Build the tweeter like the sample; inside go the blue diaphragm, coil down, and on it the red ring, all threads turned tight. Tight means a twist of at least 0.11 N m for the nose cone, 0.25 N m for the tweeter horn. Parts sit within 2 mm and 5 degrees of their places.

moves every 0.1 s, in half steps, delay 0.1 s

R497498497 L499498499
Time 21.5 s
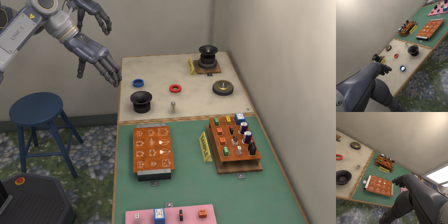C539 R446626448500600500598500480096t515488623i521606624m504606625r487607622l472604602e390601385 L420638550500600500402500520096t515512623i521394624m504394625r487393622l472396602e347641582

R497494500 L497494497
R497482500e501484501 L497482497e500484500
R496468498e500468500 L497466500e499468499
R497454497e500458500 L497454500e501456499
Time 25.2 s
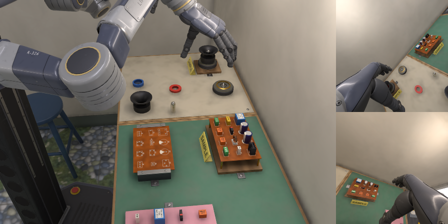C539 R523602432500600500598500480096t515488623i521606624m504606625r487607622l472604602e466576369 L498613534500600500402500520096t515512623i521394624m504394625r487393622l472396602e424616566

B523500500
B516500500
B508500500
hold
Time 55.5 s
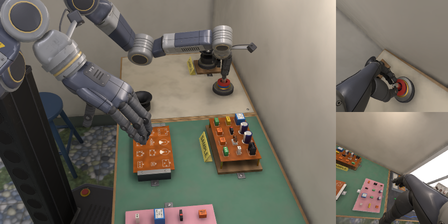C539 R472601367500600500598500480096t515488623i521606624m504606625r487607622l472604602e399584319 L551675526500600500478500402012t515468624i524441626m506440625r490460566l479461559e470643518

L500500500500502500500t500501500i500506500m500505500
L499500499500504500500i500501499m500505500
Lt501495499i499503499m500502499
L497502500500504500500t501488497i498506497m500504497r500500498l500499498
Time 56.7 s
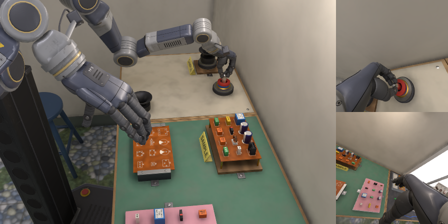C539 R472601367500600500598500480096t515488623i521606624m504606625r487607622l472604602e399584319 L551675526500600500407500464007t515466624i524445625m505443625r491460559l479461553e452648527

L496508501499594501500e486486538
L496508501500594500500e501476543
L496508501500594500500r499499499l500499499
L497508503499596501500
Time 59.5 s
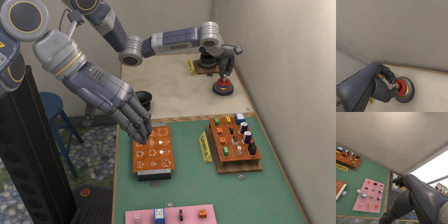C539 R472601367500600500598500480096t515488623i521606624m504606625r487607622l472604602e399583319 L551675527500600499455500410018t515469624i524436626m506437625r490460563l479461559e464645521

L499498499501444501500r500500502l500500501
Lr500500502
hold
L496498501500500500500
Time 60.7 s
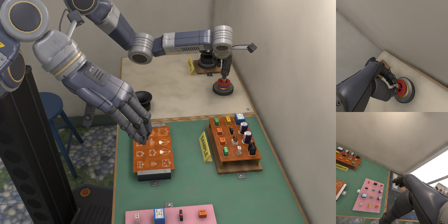C539 R472601367500600500598500480096t515488623i521606624m504606625r487607622l472604602e399583319 L551675527500600500477500403009t515467625i524444626m507442626r490460566l479461560e470642519

L497502500500504500500t502483494i498507497m499507496r500500497
L499502501499504499500t502485495i498508497r500500497l501499497
L499504501499512499500r500500497
L499508501500526500500r500500497l500500498
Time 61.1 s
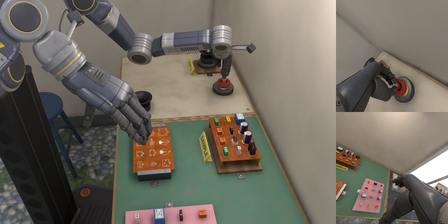C539 R472601367500600500598500480096t515488623i521606624m504606625r487607622l472604602e399583319 L551675526500600500473500404007t515465624i524444625m505442625r490460562l479461556e469642519

L499510501500554500500t501485495r500500497l500500498
L499510501499582501500e437524526
L499508501499592501500r500499497l500499498e434522529
L499508501500594500500e441516525
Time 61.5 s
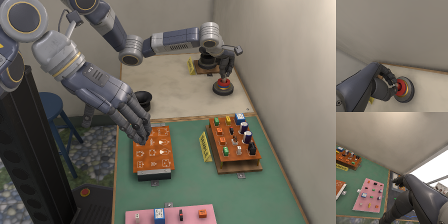C539 R472601366500600500598500480096t515488623i521606624m504606625r487607622l472604602e399583319 L551675526500600500432500427007t515465624i524444625m505442625r490460559l479460553e461646523

L499508501500596500500e454506527
L499508501500596500500r499499499l500499499e468496533
L499508501500594500500e484486539
L499508501499594501500
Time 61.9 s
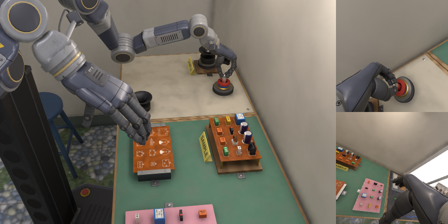C539 R472601367500600500598500480096t515488623i521606624m504606625r487607622l472604602e399584319 L551675526500600500401500490007t515465624i524444625m505442625r490459557l478459552e451647530

L499508501499596501500r500499499l500499499
L499508501499596499500
L499508501499594499500
L499508501499594501500
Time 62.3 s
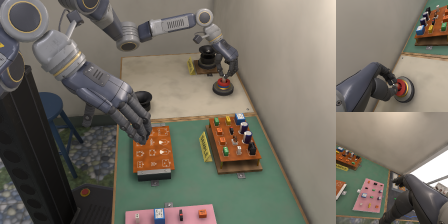C539 R472601367500600500598500480096t515488623i521606624m504606625r487607622l472604602e399584319 L551675526500600500418500558007t515465624i524444625m505442624r490458556l478458551e455640539

L499508501499596501500
L499508501500588500500
L499508501500554500500
L499506501500520500500t499485495m501506498r500499500
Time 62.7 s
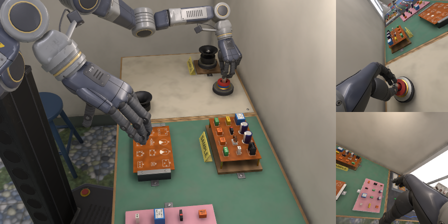C539 R472601367500600500598500480096t515488623i521606624m504606625r487607622l472604602e399584319 L551675526500600500471499596007t516465624i524444625m505442624r490458556l478458551e471627542

hold
hold
L497502500500494500500t500489496i499506498m500505498
L497498500500482500500t500496499i500502499m500502499
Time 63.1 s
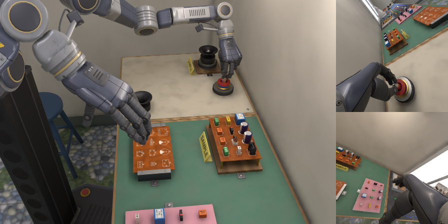C539 R472601367500600500598500480096t515488623i521606624m504606625r487607622l472604602e399584319 L551675526500600500474500597007t515465624i524444625m507442625r490457556l478458551e473625541

L499498501500452500500t501501500i500499500m500499500e454532510
L499500501500420500500t501502500i500497500m500498500
L497500500500404500500t501503500i500496500m500496500
L497498500500402500500i499497500
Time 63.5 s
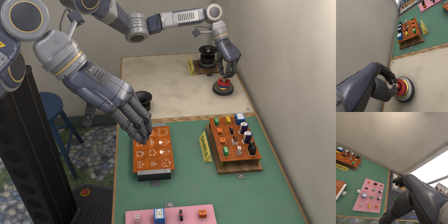C539 R472601367500600500598500480096t515488623i521606624m504606625r487607622l472604602e399583319 L550675527499600500435499576011t515467624i524442625m507440625r490457556l478458551e463632542

L500498500500402500500t500501500
L500498500500402500500i500499500r500501500
L499498499500402500500i500498500r500502503l500502503
L499500499500404500500t500501500r500501503l500501504e500524462
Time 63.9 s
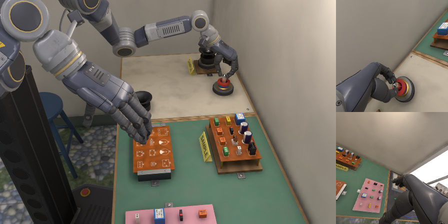C539 R472601367500600500598500480096t515488623i521606624m504606625r487607622l472604602e399583319 L551675527499600500401499511015t515469624i524439625m507437625r490457556l478458551e451644535

L497500500500402500500r500501506l501502506
L499500501501402501500i500499500l501501503
L500500500501402501500l500500502e552490474
L500500500501402501500r500500502l500500502
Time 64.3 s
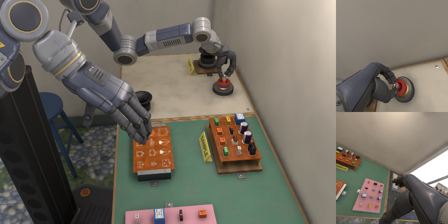C539 R472601367500600500598500480096t515488623i521606624m504606625r487607622l472604602e399583319 L551675526500600499420499441017t515469624i524437625m507437625r490459562l478460556e454648527

L499500501501402501500r500500502
L497500500501408501500r500500502
L497498500501444501500r500500502l501500501
L497498500500482500500
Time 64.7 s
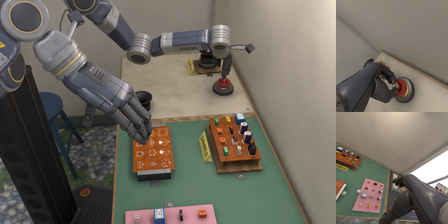C539 R473601367500600500598500480096t515488623i521606624m504606625r487607622l472604602e399583319 L551675526500600500476500403017t515469624i524437625m507437625r490459564l478460558e468643520

L497500500500496500500r500501501
Ll500501501
hold
Lt500497500i500503500m500504500
L499500501500502500500t500496500i500504500
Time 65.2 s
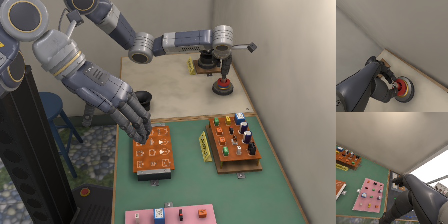C539 R472601367500600500598500480096t515488623i521606624m504606625r487607622l472604602e399583319 L551675526500600500480500402017t515469624i524437625m507437625r490460566l479461560e470642519

L499500501500504500500i500504500m500505500
L499500501500504500500t500497500i500504500m500505500
Lt500501500i500504500m499500500
L497500500500504500500i500505500
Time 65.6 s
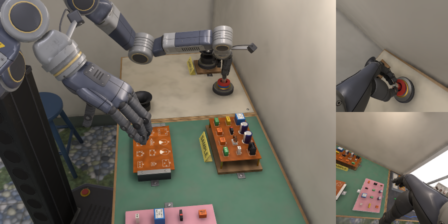C539 R472601367500600500598500480096t515488623i521606624m504606625r487607622l472604602e399583319 L551675526500600500477500403010t515467624i524442625m507442626r490460566l479461560e470642519

L497502500t500501500i500505500
L497502500499504501500t500494499i499502499m500504499l500500499
L497502500499504501500t501490497i498503498m500506498r500500497l501500498
L497506500500512500500t501486496i498506497m500508497l501500497e490502510
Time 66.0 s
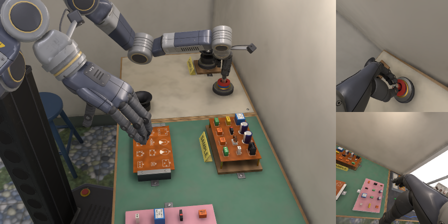C539 R472601367500600500598500480096t515488623i521606624m504606625r487607622l472604602e399583319 L551675526500600500474500403009t515467624i524444626m506442625r490460566l478461559e469642520

L497508500500526500500t501486496i498507497r500500497
L497510500500554500500t501486495r500500497l501500497
L499510501499582501500m500508496r500500497
L497510500499594501500r500500497l500499498e432522527
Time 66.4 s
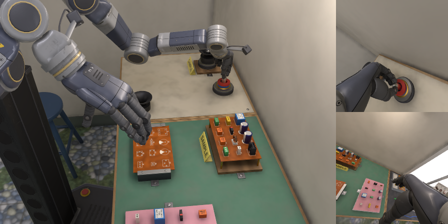C539 R472601366500600500598500480096t515488623i521606624m504606625r487607622l472604602e399583319 L551675526500600501454501411007t516466624i523444625m506443625r490460562l479461556e464644522

L497508500499594501500m500508497r500500497l500500498e439514529
L497508500499594501500e454506529
L497508500500596500500t500486496r500499498l500499498e468496533
L497508500499596499500e482484539
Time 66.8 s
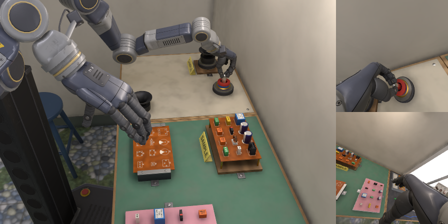C539 R472601367500600500598500480096t515488623i521606624m504606625r487607622l472604602e399584319 L551675526499600500407499463007t516466624i523444625m506443625r491460559l479461553e452647529

L497510500499594501500
L496510501499594501500r499499499l500499499
L496510501499594501500
L497510503499594501500
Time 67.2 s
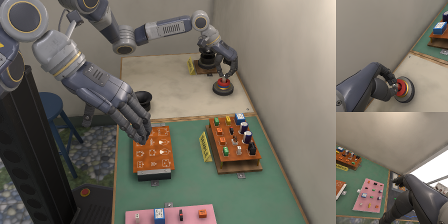C539 R472601367500600500598500480096t515488623i521606624m504606625r487607622l472604602e399583319 L551675526500600501406500534007t516466624i523444625m506443625r490459557l479459552e452641538

L497510503499596501500t499485495i499506498r500499499l500499499
L497510503500596500500
L499508501500588500500
L499508501499554501500
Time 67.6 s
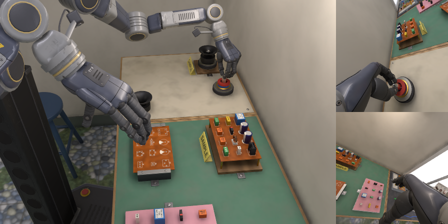C539 R472601367500600500598500480096t515488623i521606624m504606625r487607622l472604602e399583319 L551675526500600500459500591007t516466624i523444625m506443625r490458556l478458551e470626542

L499508501500520500500
hold
hold
L499502501500494503500t499489496i499504498m500506497r500499500
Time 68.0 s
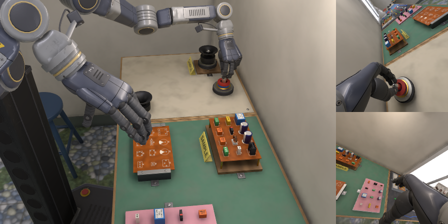C539 R472601367500600500598500480096t515488623i521606624m504606625r487607622l472604602e399583319 L551675526501600500475500597007t516466624i523444625m506443625r490458556l478458551e473624542

L499498501500482503500t500496499i500501499m500502499
L499498501501452501500t500501500i500499500m500499500r500501500e452534509
L497500503501420499500t500502500i500498500m500498500r500501500
L496500501501404499500t500503500i500497500m500496500
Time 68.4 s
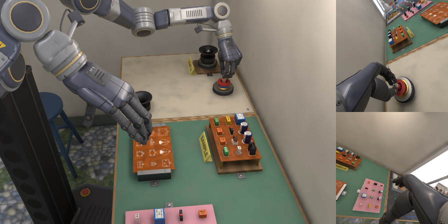C539 R473601367500600500598500480096t515488623i521606624m504606625r487607622l472604602e399583319 L551675526499600500450499587010t515467624i524443625m506442625r490458556l478458551e463632543

L499498501500402500500t501503500i500497500e431552485
L500498500500402500500t501501500
L500498500500402500500
L499498499500402500500t500499500i500498500m500499500r500500501l500500501
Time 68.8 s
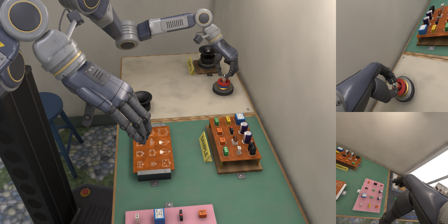C539 R472601367500600500598500480096t515488623i521606624m504606625r487607622l472604602e399583319 L550675527499600500408499538016t516470624i524439625m506438625r490458556l478458551e453640540

L499498499500402500500t499500500r500501502l500502504
L500500500501402499500m500499500r500501506l500501503
L499500501501402499500l501502505e535504467
L499500501501402501500l500500503
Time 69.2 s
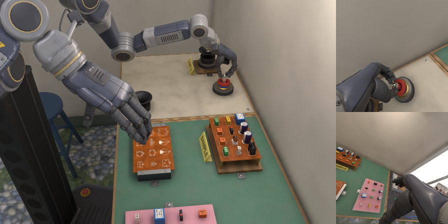C539 R472601367500600500598500480096t515488623i521606624m504606625r487607622l472604602e399583319 L551675526500600499410500457016t515469624i524438625m506437625r490460560l478459554e454647528

L499500501501402501500r500500502l500500503
L497500500501402501500r500500502l500500502
L497500500500408500500r500500502e576468470
L499498499500444500500r500500502
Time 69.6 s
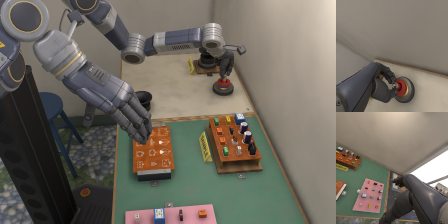C539 R473601367500600500598500480096t515488623i521606624m504606625r487607622l472604602e399583319 L551675526500600500463500407017t515469624i524438625m506437625r490460564l478460558e468642522

Lr500500502l501500501
hold
L497498500499500501500
Ll500501501
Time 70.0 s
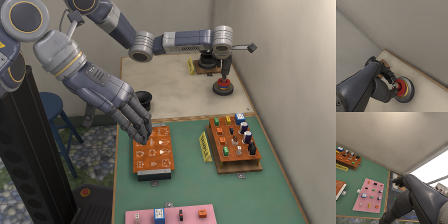C539 R472601367500600500598500480096t515488623i521606624m504606625r487607622l472604602e399583319 L551675526501600500478500402017t515469624i524438625m506437625r490460566l479460559e470641521

Lt500497500i500503500m500504500
L499500501t500496500i500504500m500505500
L499500501500502500500m500505500
Lt500496500i500504500m500505500
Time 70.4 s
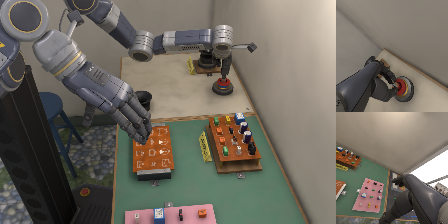C539 R472601367500600500598500480096t515488623i521606624m504606625r487607622l472604602e399583319 L551675526500600499478499402011t515467624i524441625m506441626r490460566l479461560e471641521

L499502501500504500500t500501500i500504500m500500499
Li500504500m500500499
L497502500500504500500t500498499i499500500m500502499
Lt500491498i499502499m500505499r500500499l500500499
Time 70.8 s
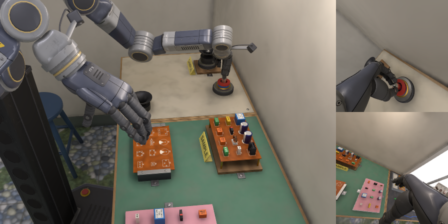C539 R472601367500600500598500480096t515488623i521606624m504606625r487607622l472604602e399583319 L551675526500600500476500403010t515468624i524444626m506441625r490460566l479461560e470641521

L497502500500504500500t501485496i499505498m499508498r500500497l501500497
L497506500500514500500t501483495i499507497m499509496
L499510501500526500500r500500497l501499497
L499510501500554500500t501485495m500509496r500500497l501500497
